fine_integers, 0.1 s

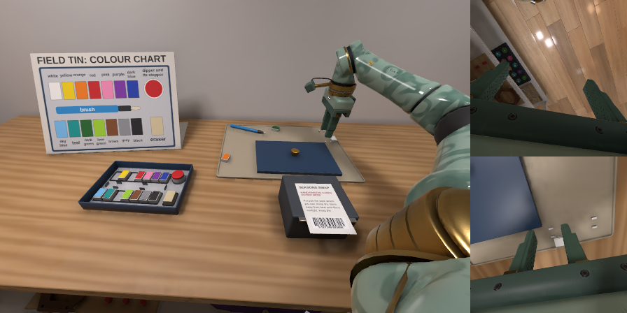R 384 -669 55, 1 -1 -100, 63 -78 1, 37. L 337 308 105, -2 0 -100, 0 100 0, 110. Base. Head -46 37. Camera 221 -63 368, 55 -57 -61, -72 -69 0
38433,-66882,5507,29529,10470,132,3670,33709,30764,10538,34,-31183,30,11000,0,0,0,-8075,6543

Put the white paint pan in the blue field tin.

36787,-70029,4953,29470,10444,47,3670,33770,30788,10528,36,-31181,21,11000,1,-5,3,-8068,6544
